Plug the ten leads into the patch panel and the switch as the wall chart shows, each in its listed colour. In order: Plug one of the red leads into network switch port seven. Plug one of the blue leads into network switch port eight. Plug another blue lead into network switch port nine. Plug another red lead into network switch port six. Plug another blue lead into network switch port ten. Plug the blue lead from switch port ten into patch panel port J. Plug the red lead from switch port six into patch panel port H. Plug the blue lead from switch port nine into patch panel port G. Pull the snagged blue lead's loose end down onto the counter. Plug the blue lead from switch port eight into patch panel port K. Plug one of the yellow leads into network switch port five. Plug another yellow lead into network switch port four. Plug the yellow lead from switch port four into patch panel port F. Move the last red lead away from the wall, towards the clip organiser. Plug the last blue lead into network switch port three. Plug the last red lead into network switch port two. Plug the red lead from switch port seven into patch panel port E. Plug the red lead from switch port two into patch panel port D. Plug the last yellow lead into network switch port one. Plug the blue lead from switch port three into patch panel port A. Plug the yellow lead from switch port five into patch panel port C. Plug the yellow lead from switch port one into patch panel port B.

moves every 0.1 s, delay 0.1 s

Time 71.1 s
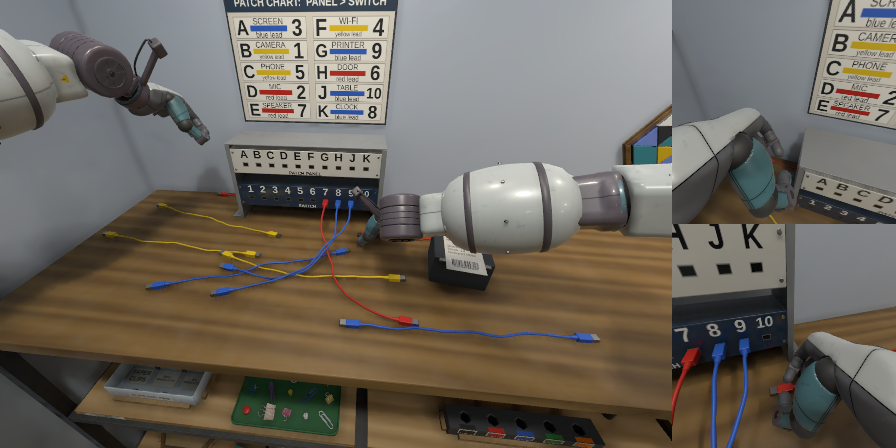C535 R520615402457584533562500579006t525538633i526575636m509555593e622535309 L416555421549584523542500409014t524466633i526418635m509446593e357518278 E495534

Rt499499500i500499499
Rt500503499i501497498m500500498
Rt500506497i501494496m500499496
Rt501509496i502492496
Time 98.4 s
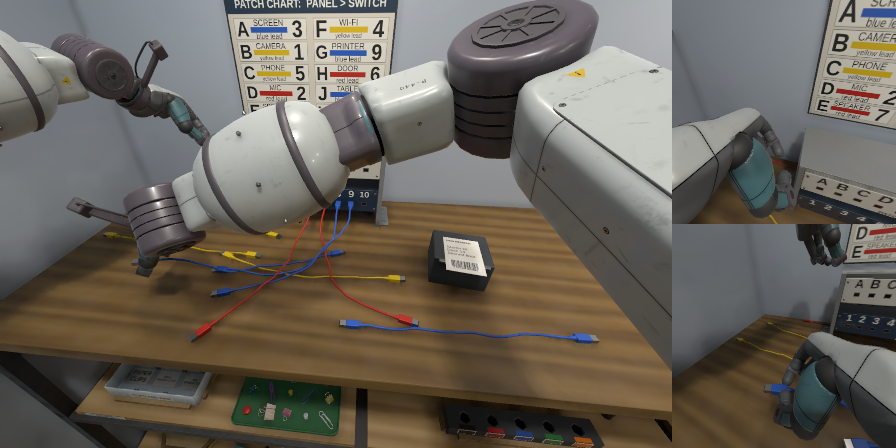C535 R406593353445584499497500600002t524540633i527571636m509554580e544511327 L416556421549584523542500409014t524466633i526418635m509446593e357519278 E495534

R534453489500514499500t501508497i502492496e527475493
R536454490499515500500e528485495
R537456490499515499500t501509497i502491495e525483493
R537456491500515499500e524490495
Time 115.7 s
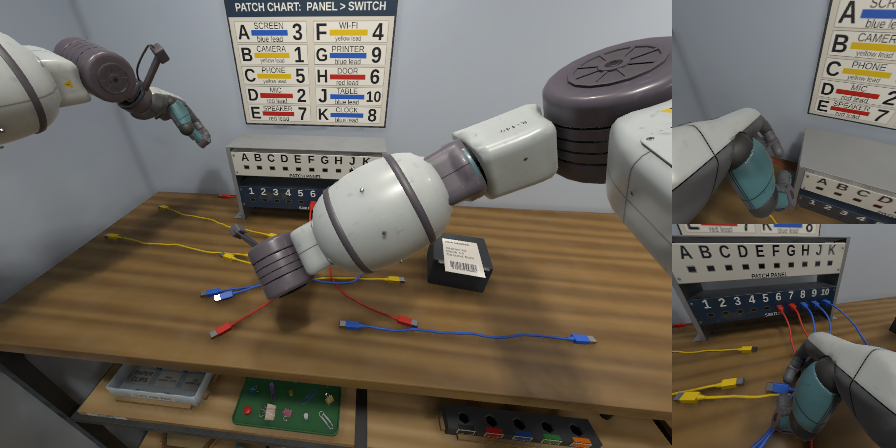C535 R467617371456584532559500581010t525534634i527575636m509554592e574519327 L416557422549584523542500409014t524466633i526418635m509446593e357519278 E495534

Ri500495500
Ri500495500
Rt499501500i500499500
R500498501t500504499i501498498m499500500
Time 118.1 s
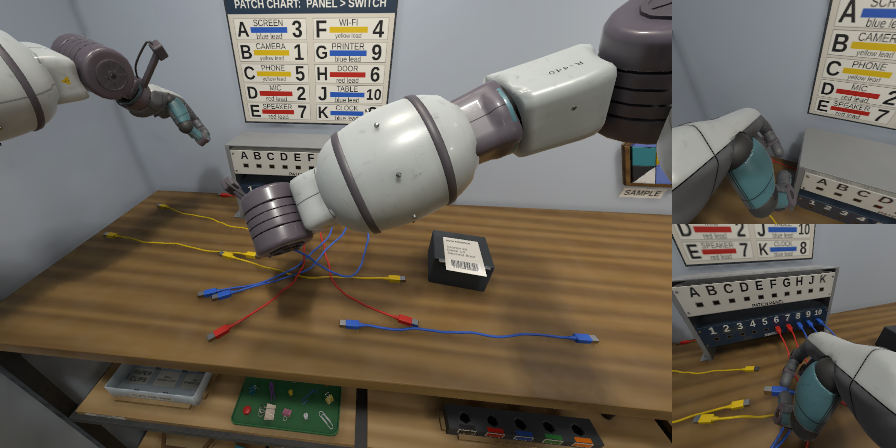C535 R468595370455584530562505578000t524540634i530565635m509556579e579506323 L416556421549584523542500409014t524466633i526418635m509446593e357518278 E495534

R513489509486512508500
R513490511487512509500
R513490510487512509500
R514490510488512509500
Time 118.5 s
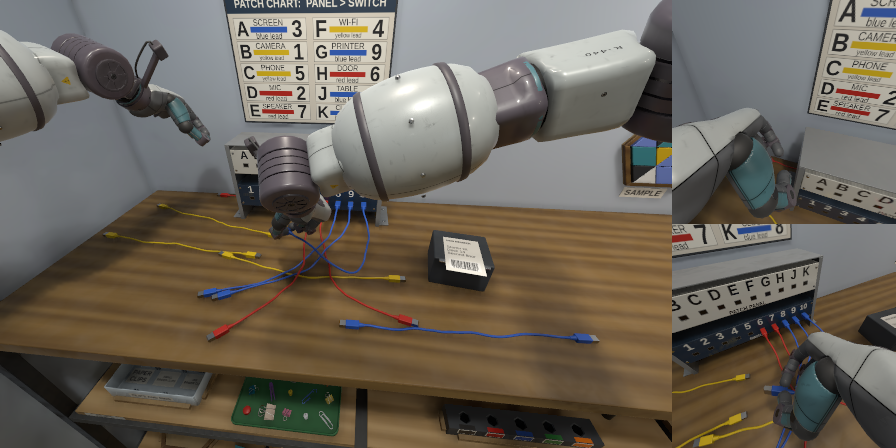C535 R473590373450583523573526564000t524540634i530565635m509556578e586505320 L416556421549584523542500409014t524466633i526418635m509446593e357518277 E495534

R514491510488511510500
R514492510489512511500
R515492510489512511500
R514491509490512511500e519505494
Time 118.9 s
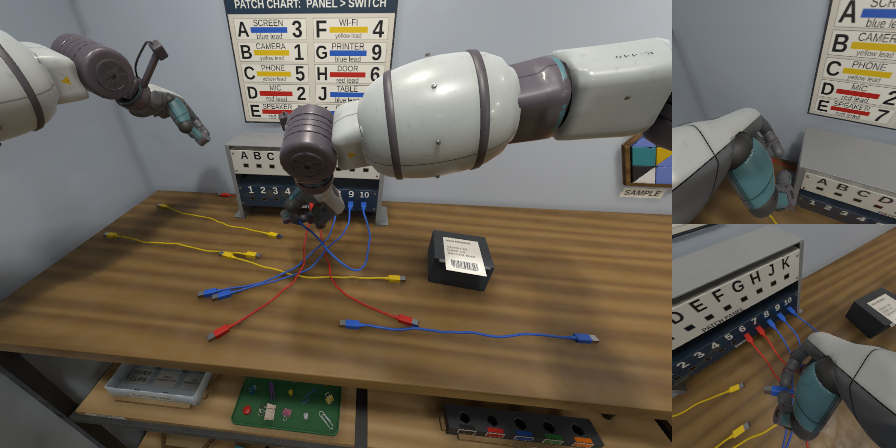C535 R479586376441578519576546545000t524540634i530565635m509556578e594509319 L416556421549584523542500409014t524466633i526418635m509446593e357518278 E495534

R514492509490512512500
R513491508491512513500
R515492509492512513500
R514492509492512513500
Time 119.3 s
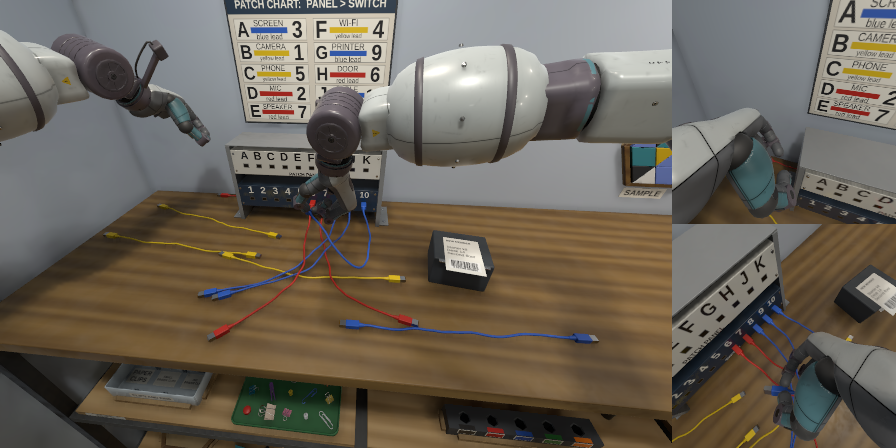C535 R484582380432570520573564525000t524540634i530565635m509556578e602512317 L416556421549584523542500409014t524466633i526418635m509446593e357518278 E495534

R514493509492512513500
R514493508493512514500
R514492508494511514500
R514492508495511515500
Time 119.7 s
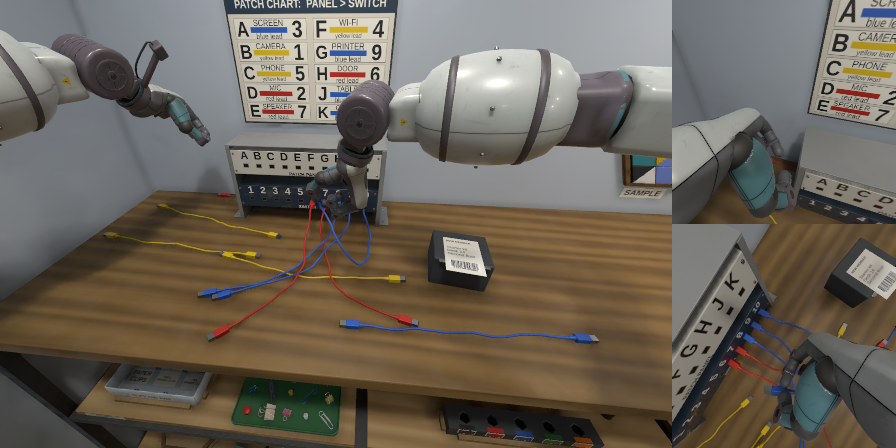C535 R489579384423559526562579505000t524540634i530565635m509556578e610517314 L416556421549584523542500409014t524466633i526418635m509446593e357518278 E495534

R513493508495512515500
R513493507496512515500e521509488
R513493507496512515500
R513493507497512515500
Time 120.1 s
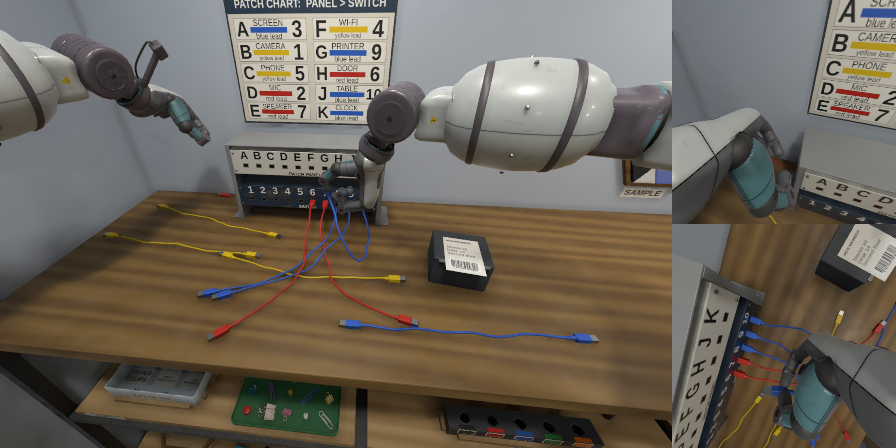C535 R494575387418544536544589491000t524540634i530565635m509556578e619522309 L416556421549584523542500409014t524466633i526418635m509446593e357518278 E495534

R513493507498512516500
R513492508499512516500
R513493508499512516500
R512494509500511515500
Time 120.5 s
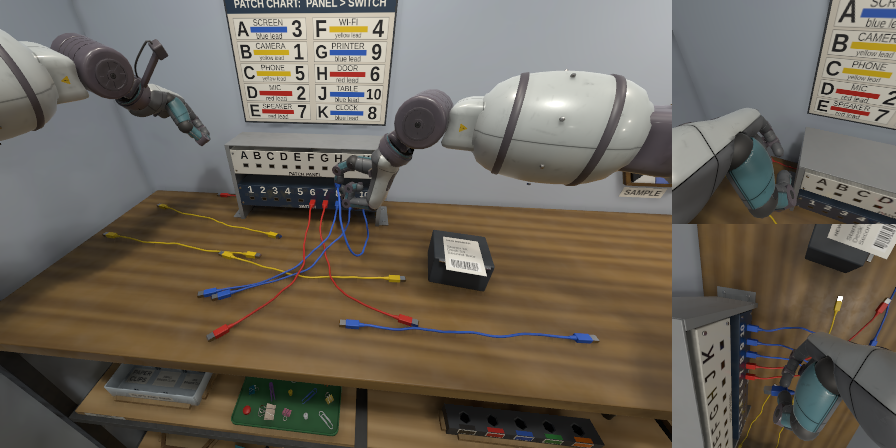C535 R499571391417527550521596483000t524540634i530565635m509556578e628527304 L416556421549584523542500409014t524466633i526418635m509446593e357518278 E495534

R511498516501510514500t504511495
R511503524501508511500
R508507526500505506500e500508501
R504507522e496503504
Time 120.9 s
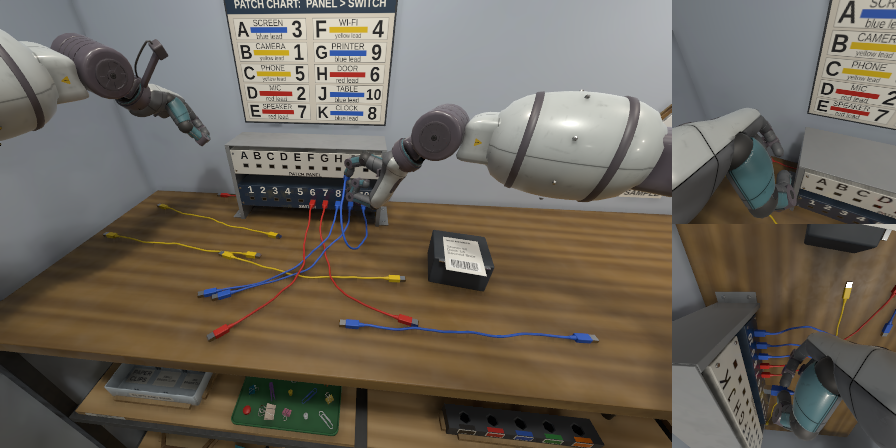C535 R504570399421513560502598481001t525540634i530565635m509556578e632533301 L416555421549584523542500409014t524466633i526418635m509446593e357518278 E495534

R501504512
R500502504
hold
hold
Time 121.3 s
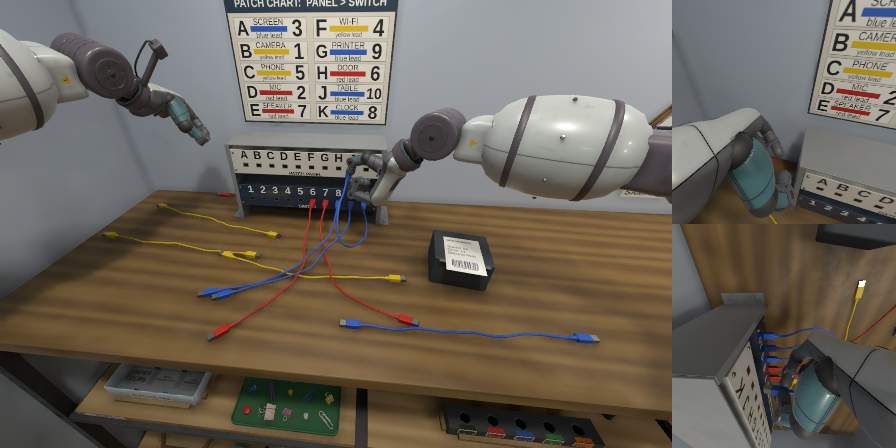C535 R505571403422512561501598481001t526540634i530565635m509556578e631534302 L416555421549584523542500409014t524466633i526418635m509446593e357518278 E495534

hold
hold
R502501504501499500500
R504502507502497500500
R505503509503496501500
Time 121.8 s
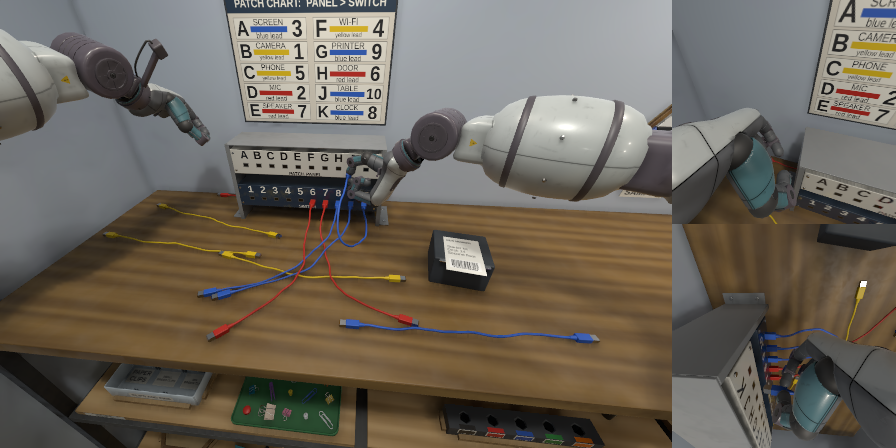C535 R505571404421512560501598482001t526540634i530565635m509556578e631534302 L416555421549584523542500409014t524466633i526418635m509446593e357518278 E495534

R504503508503496501500
R502502505
hold
R500500500
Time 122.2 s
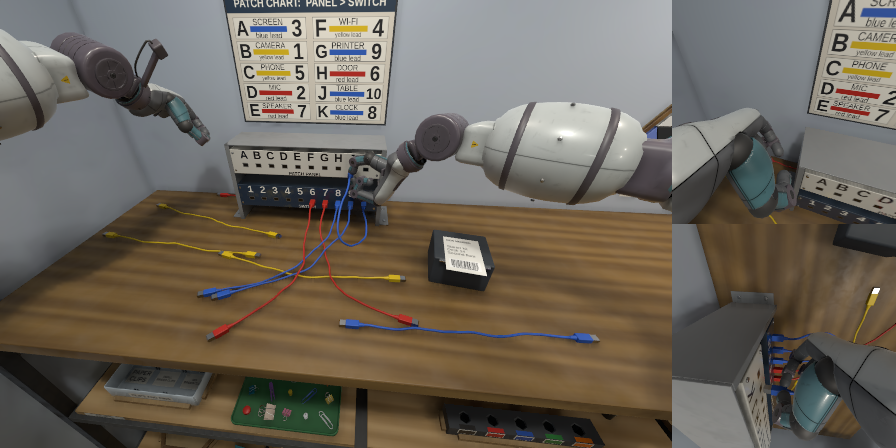C535 R506572407418509557501599485001t526540634i530565635m509556578e631537302 L416555421549584523542500409014t524466633i526418635m509446593e357518277 E495534

hold
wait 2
R501500502501500499500t503517492i501486491m500500501
R501500504t504523489i502481487
R501500506t504523488
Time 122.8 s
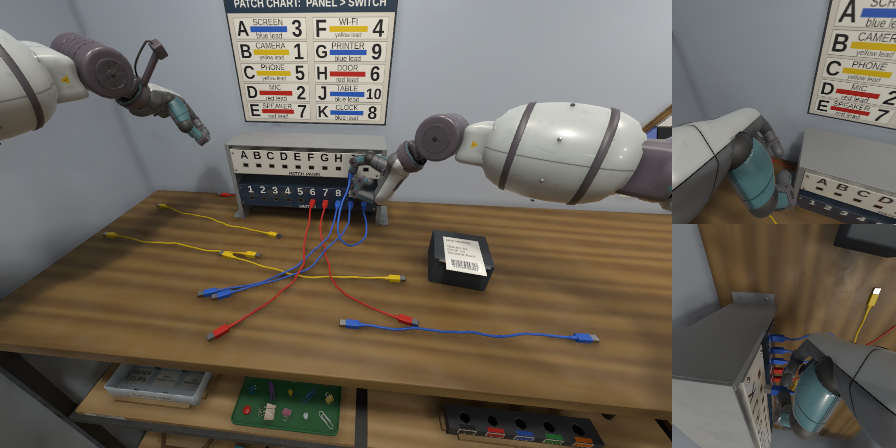C535 R507572407418509557502599486001t525539634i529565635m509556579e631537302 L416555421549584523542500409014t524466633i526418635m509446593e357518278 E495534

R501501507t504524488i504480487
hold
R500500503t505524487m500500499
hold
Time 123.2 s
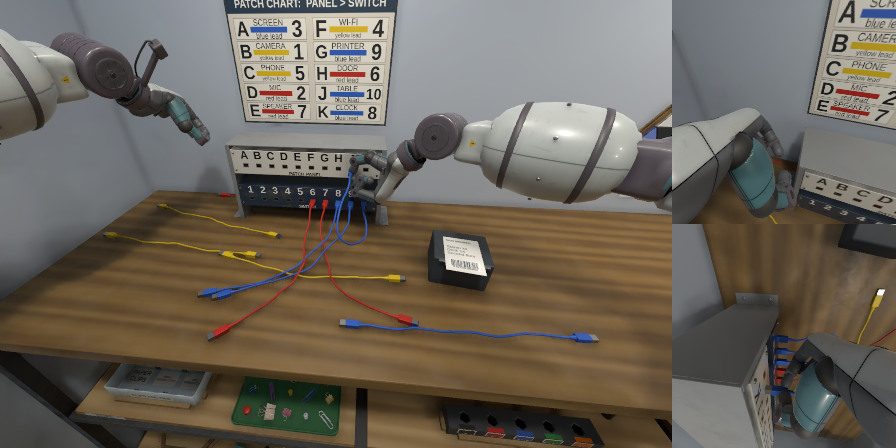C535 R507572409419509557502599486000t524540634i528565636m509556579e630537303 L416555421549584523542500409014t524466633i526418635m509446593e357518278 E495534

hold
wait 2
R500501504500500499500
R500502507501501499500
R500502509
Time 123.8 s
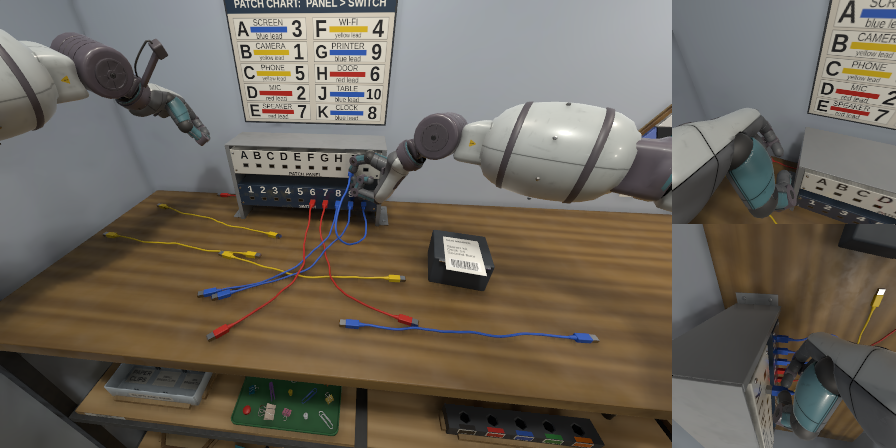C535 R507572409419510557502599486000t524540634i528565636m509556578e630537303 L416555421549584523542500409014t524466633i526418635m509446593e357518278 E495534

R500502510
R501502511
R501503511
R501503510t504523488i504479485
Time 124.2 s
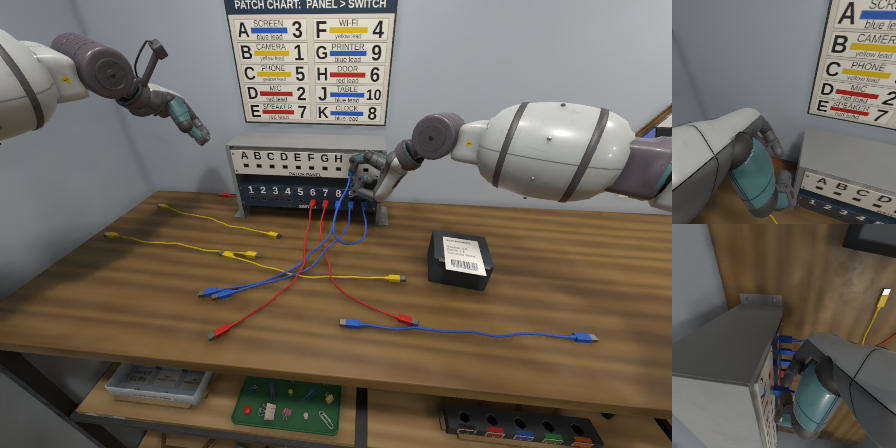C534 R507572412419510558503599488000t523540633i528566636m509556578e629537304 L416555421549584523542500409014t524466633i526418635m509446593e357518278 E495534

R500503507
hold
hold
hold
